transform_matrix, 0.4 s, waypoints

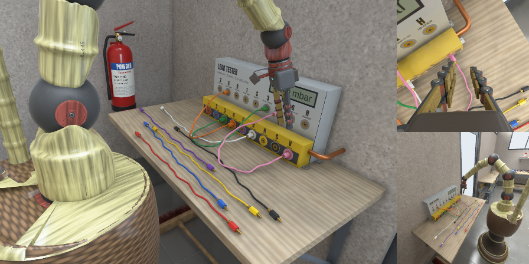R 634 -212 188, 21 -20 -96, -70 -71 0, 30. Base. Camera -174 -527 527, 68 59 -43, 66 -75 4
matrix: 0.683 -0.699 0.211 0.634 -0.669 -0.715 -0.204 -0.212 0.293 -0.002 -0.956 0.188; gripper: 0.030
base: 0.000 0.000 0.000

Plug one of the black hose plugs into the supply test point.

matrix: 0.337 -0.938 0.079 0.546 -0.915 -0.346 -0.209 -0.252 0.224 -0.002 -0.975 0.167
